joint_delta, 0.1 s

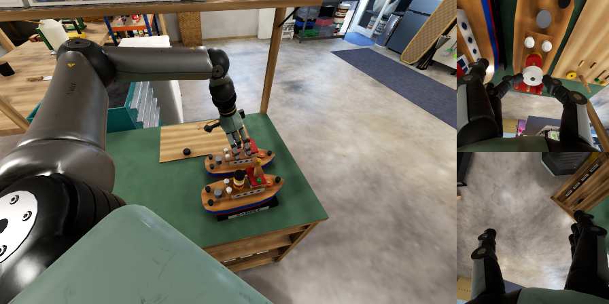R joints 1 130 10 126 -70 38 46, 379 -395 1179, 0 1 -100, 0 100 1, 126, tips 0 -75 145, 23 74 147, 0 74 147, -23 74 147. L joints 105 56 -108 103 -70 7 9, 558 290 1012, 14 -16 -98, 63 78 -4, 30, tips 0 24 145, 23 -78 145, 0 -23 147, -23 -78 145. Torso joints 787. Base. Head 33 48. Camera 120 43 1511, 56 36 -75, 54 -84 0

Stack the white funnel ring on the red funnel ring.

R499500500500500500500500i500500500m500500500r500500500 L488499498497510492498485t500490497i500500500m500518494r500500500 B500500500
